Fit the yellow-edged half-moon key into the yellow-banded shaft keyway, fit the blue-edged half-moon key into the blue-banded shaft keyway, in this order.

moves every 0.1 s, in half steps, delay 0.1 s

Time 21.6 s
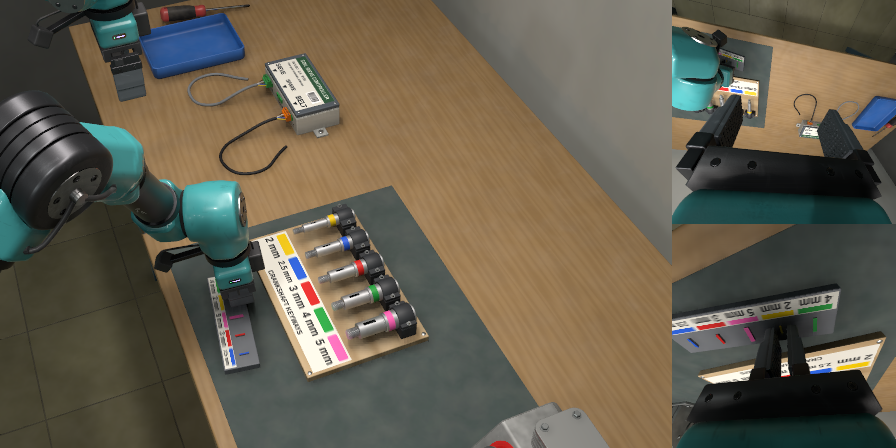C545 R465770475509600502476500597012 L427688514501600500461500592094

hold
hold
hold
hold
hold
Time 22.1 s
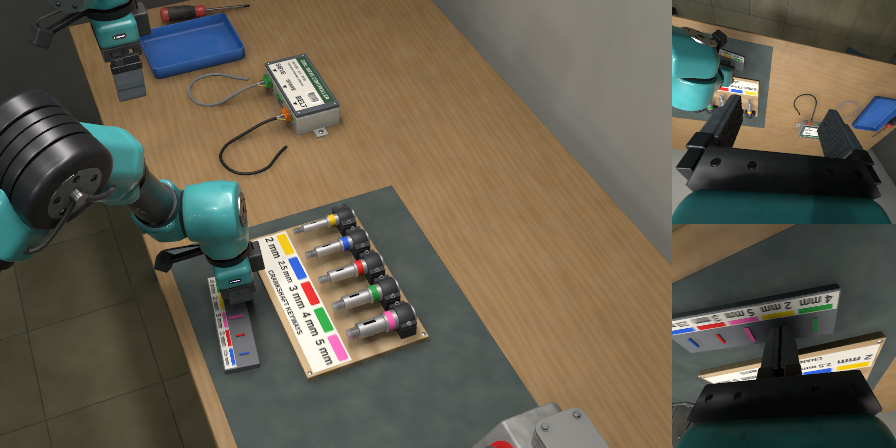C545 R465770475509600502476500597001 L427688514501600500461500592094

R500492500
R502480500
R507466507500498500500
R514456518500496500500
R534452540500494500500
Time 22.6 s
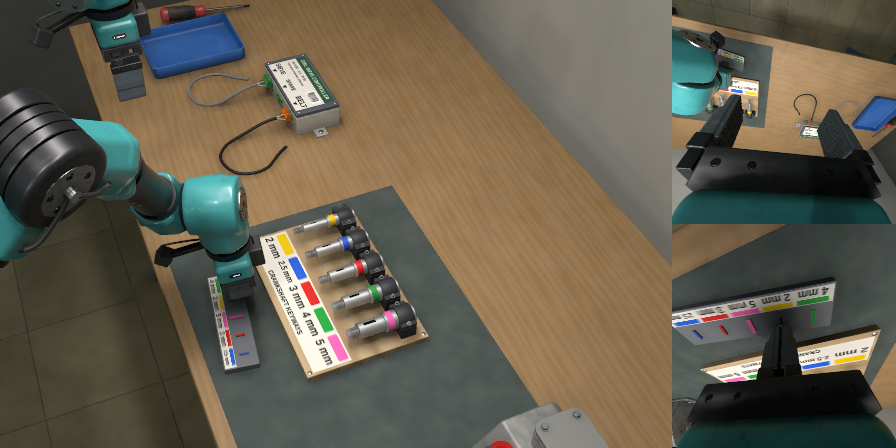C545 R466766475509600502475500597001 L427688514501600500461500592094

R552456558500492500500
R559468568500492500500
R565478573500492500500
R567488575500492500500
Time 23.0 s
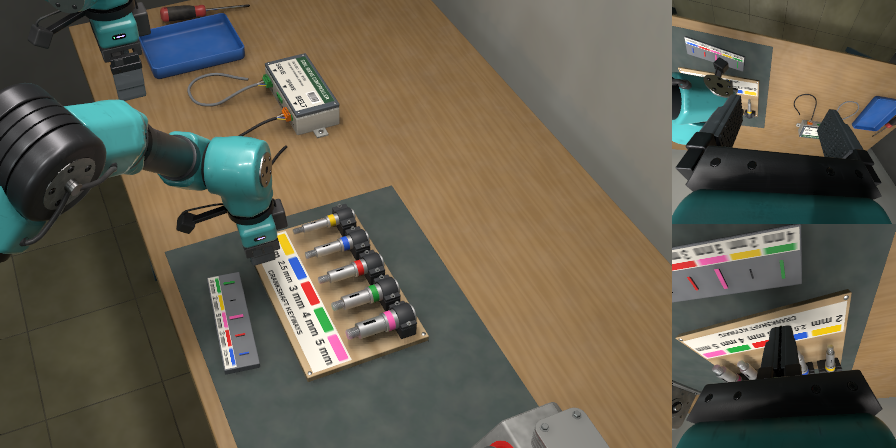C545 R476757487508600503470500595001 L427688514501600500461500592094

R567494573500492500500
R565502571500492498500
R560506566500494498500
R547508551500496498500
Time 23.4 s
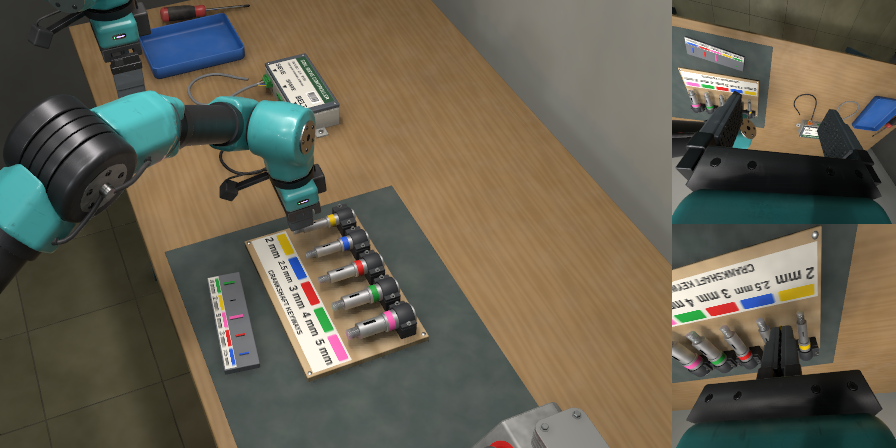C545 R490755503508600503464500593001 L427688514501600500461500592094

R534508538500496500500
R518506520
hold
R500500500500500498500
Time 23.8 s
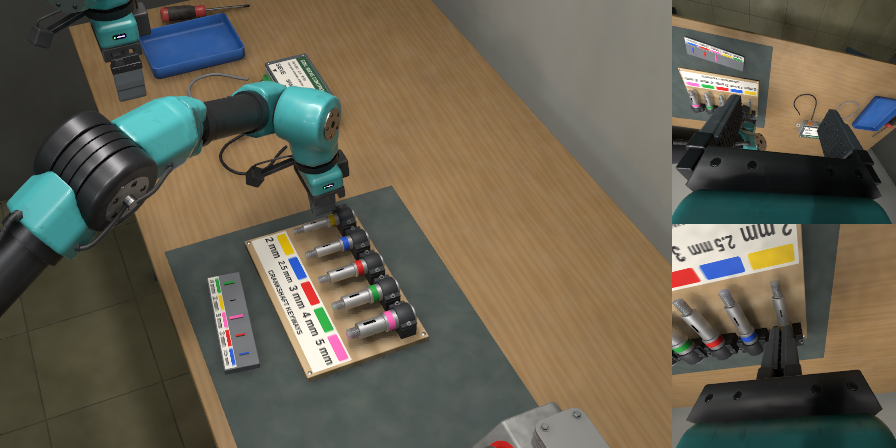C545 R498757512507600503462500592001 L427688514501600500461500592094

hold
hold
R496512498
R494522495
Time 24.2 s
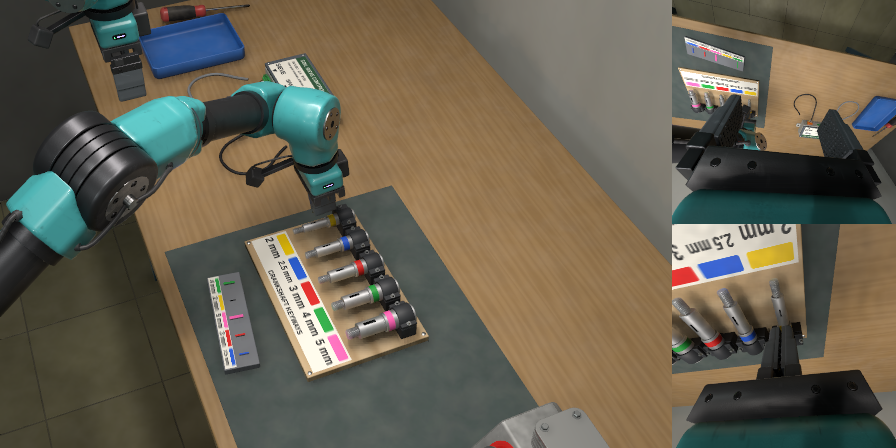C545 R498757512508600503461500592001 L427688514501600500461500592094

R496522496
R498516498
R498512500
R500510500
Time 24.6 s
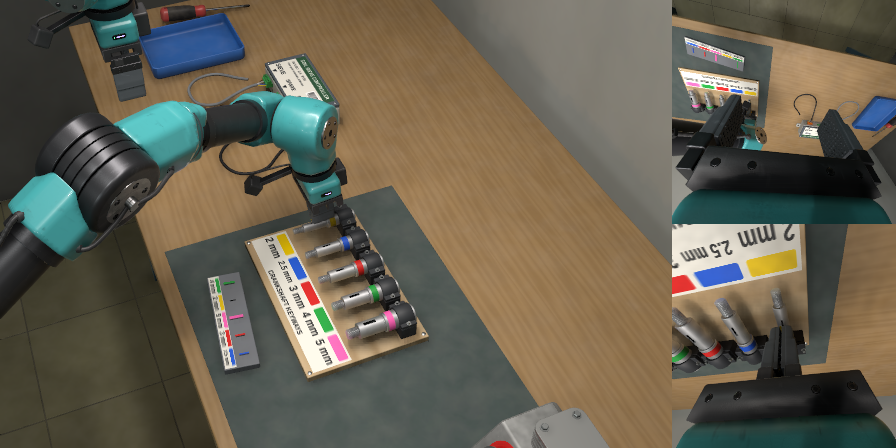C545 R497761511508600503462500592001 L427688514501600500461500592094

R500506502
R500504504
R500506504
hold
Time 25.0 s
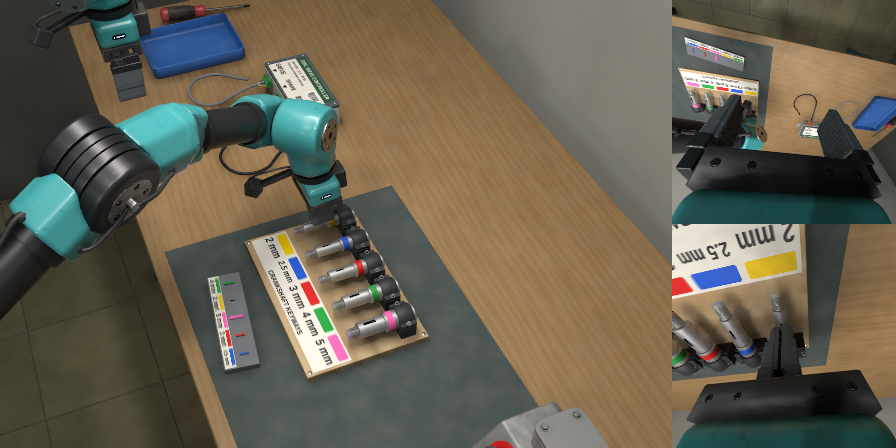C545 R497762511508600503462500592001 L427688514501600500461500592094

R498504500
R496504498
hold
R500504500
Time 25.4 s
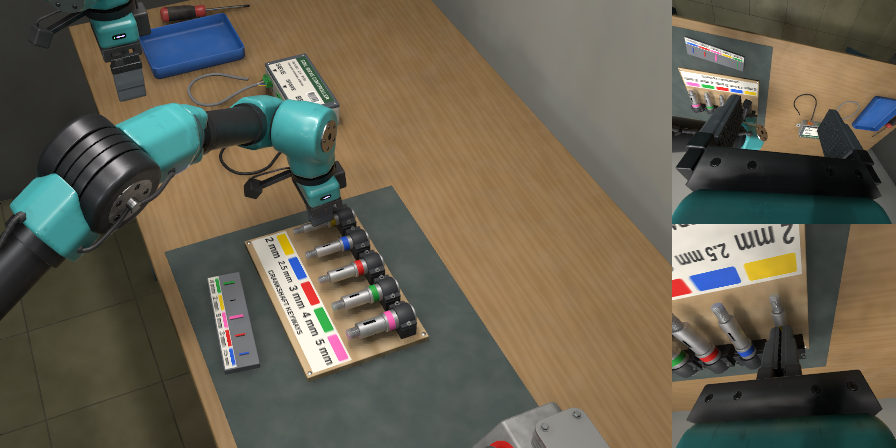C545 R497762511508600503461500592001 L427688514501600500461500592094

hold
hold
R500502500
R500500500500500500511
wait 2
